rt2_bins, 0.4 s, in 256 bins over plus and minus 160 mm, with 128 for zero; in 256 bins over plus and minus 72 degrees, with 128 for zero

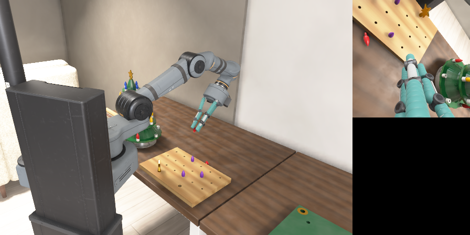R 451 -208 133, -61 31 -73, -65 34 68, 17. Base. Camera -592 -503 664, 85 32 -41, 36 -93 1

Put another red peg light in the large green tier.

0 145 168 145 158 104 151 227 128 128 128
